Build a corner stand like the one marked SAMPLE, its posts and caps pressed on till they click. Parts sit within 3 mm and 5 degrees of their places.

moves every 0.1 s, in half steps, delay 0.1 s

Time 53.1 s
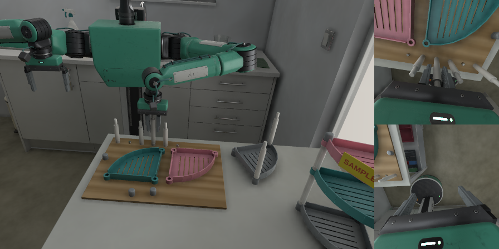C532 R372607466500600501400500490110e285565497 L468642459500600498400500505017e554573493

hold
hold
L500476502
L500450502
L500424502
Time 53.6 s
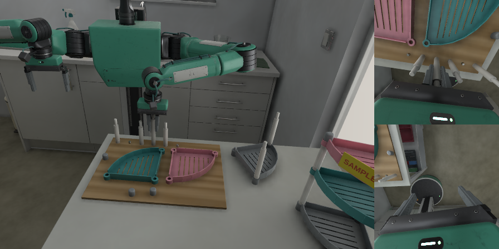C532 R372607466500600501400500490110e285565497 L468641459500600498400500505017e554573493

L502408502
L504400500e497452510
L510402499e503452516
L536416498500504500500
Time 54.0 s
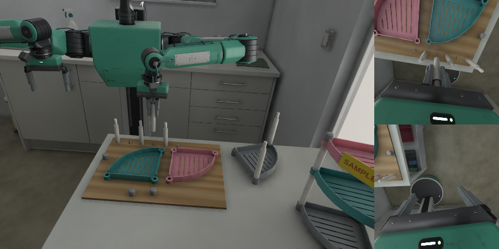C532 R372607466500600501400500490110e285565497 L469619458499600498400500505017e555561496

L566436496500508500500
L588462492500510500500
L600480489500512500500
L604496491500512498500e550518557
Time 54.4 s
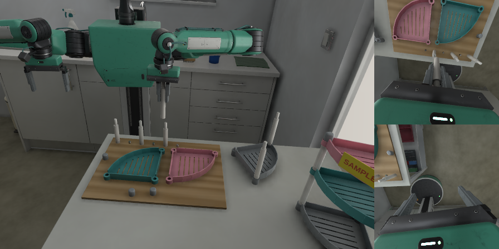C532 R372607466500600501400501490110e285565497 L483607457499600498401499511017e565562507

L604504491500512498500e548518559
L602508491500512498500e542524553
L602514489500512500500e537526552
L600520491500512500500
